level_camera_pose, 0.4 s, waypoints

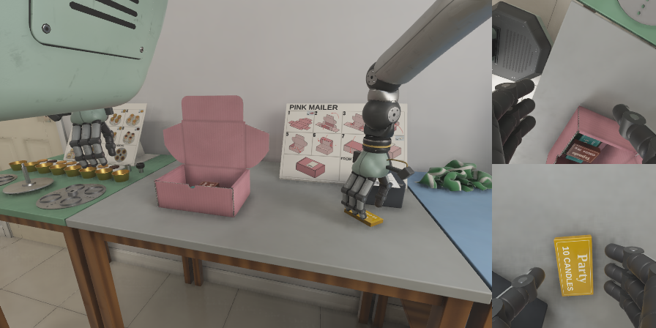R 306 302 566, 1 100 0, -91 1 -42, 65, tips 0 -42 145, 23 41 147, 0 41 147, -23 41 147. L -382 170 625, 10 99 -3, -9 4 100, 85, tips 0 52 145, 23 -50 147, 0 -51 147, -23 -51 147. Base. Camera 1121, -1 31 95, 100 2 0
R577575392501600500409501458065t500500500i500500500m500500500r500500500 L404543406510599497491504600085t500500500i500500500m500500500r500500500 B500500500

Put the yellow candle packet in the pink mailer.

R577581392501600500410501457065t500499500 Lt500499500
